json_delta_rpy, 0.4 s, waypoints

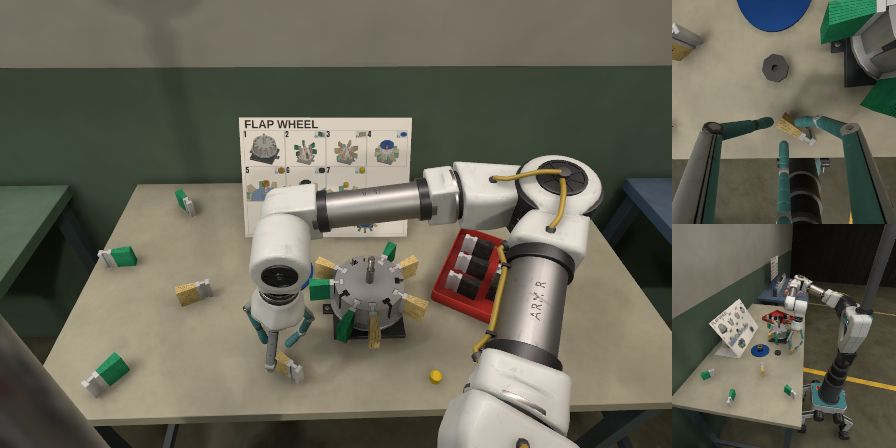R 377 0 73, 9 12 -99, -59 -79 -15, 37, tips 0 -25 200, 22 12 200, -22 12 200. Base. Camera -2 -86 752, 72 -4 -69, -5 -100 1

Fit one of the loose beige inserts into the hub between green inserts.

{"arm": {"position": {"x": 0.0, "y": 0.0, "z": -34.8}, "rotation": {"roll": 0.1, "pitch": -0.1, "yaw": 0.0}, "thumb": {"thumb_x": 0.0, "thumb_y": -0.1, "thumb_z": 0.0}, "index": {"index_x": 0.2, "index_y": 0.0, "index_z": -0.1}, "middle": {"middle_x": 0.7, "middle_y": -0.4, "middle_z": 0.0}}, "base": {"forward": 0.0, "left": 0.1, "turn_left": 0.0}}
